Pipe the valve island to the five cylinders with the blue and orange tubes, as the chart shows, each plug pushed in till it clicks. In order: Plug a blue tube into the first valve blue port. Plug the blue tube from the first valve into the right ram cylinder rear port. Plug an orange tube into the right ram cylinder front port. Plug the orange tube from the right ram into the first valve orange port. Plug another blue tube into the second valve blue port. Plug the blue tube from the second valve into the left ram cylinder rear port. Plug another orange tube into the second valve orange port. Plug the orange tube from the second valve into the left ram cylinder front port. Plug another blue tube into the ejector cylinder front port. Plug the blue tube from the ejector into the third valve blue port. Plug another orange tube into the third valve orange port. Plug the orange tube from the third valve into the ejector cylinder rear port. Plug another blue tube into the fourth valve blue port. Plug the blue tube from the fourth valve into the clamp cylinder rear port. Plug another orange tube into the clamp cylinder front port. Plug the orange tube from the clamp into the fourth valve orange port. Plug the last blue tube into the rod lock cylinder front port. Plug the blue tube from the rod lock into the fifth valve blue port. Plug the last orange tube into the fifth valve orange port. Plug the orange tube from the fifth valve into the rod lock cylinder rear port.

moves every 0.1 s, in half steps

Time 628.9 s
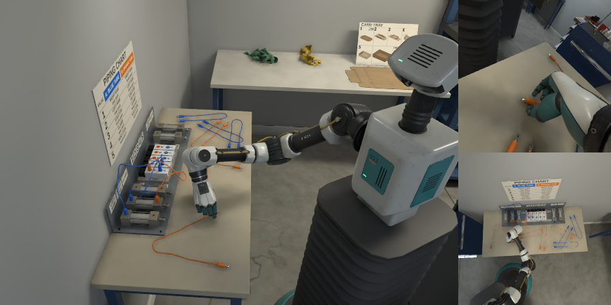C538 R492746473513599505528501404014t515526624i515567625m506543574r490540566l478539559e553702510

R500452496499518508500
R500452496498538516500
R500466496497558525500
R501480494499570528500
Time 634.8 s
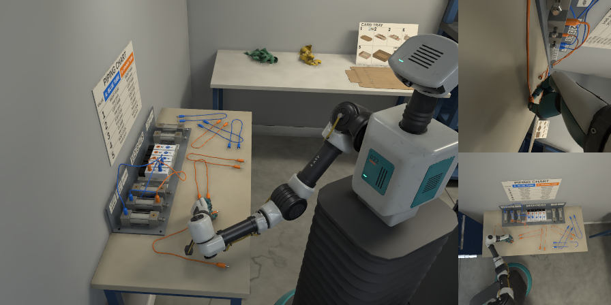C538 R492748473556560557428500570000t515536624i516558625m506544568r490540560l479540554e558712454

R502492502m500500497r500501497l500500498
R501480508
R499464526m500500497r500501498l500501498
R498448553
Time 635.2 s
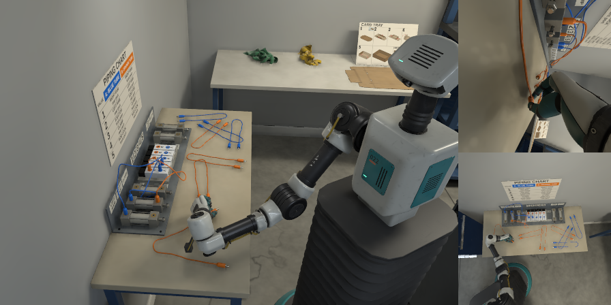C538 R492745475556560557428500570000t515536624i516558625m506544565r490541557l479540552e558712455

R499448583493500507500
R500460607482500518500m500501499r500502499l500501499
R491464616470500534500
R478456607459498547500
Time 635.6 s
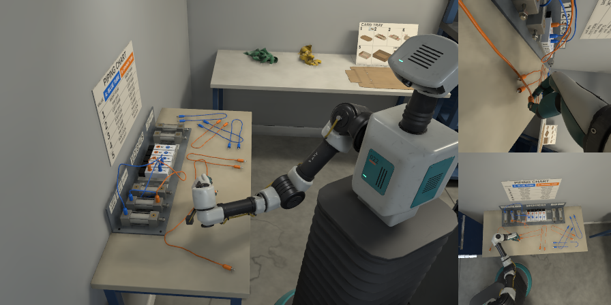C538 R491738494548572549428500570000t515536624i516558625m506545563r490542556l478542551e560716474

R460440573452496556500
R445430526447498562500
R438426487445500564500
R436426471443504567500
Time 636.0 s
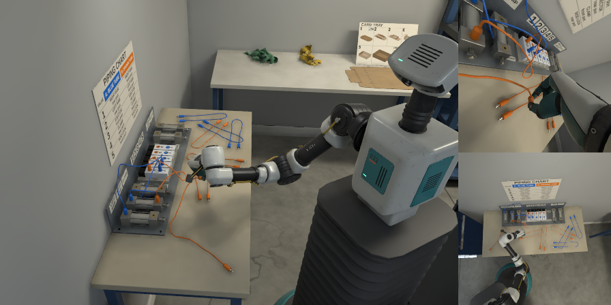C538 R479727501511598519429495570000t515536624i516558625m506545563r490543556l478542550e561712499

R438432465445506564500
R435434461445506566500
R432444447449508564500
R428460433456510557500
